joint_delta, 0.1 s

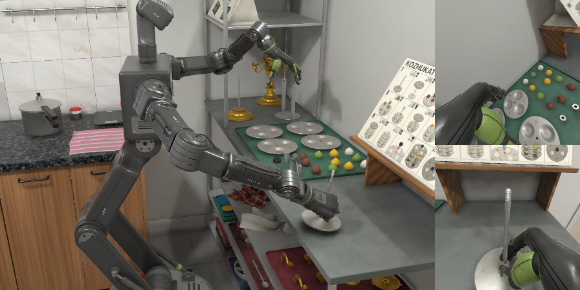R joints 65 72 -88 78 119 -20 6, 556 -412 48, 17 54 -83, 97 -25 4, 8, tips 15 32 123, 23 52 124, 7 58 126, -10 43 56, -22 42 50. L joints 84 35 -53 101 57 -103 50, 541 162 312, 0 0 -100, -100 0 0, 96, tips 15 12 123, 21 -106 124, 4 -106 125, -13 -107 122, -28 -104 102. Torso joints 456. Base. Camera 139 -1693 800, 7 93 -37, 100 -8 -1

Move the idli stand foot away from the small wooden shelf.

R495498504496505500494492t503525490i499494497m498481489r500500500l500500500
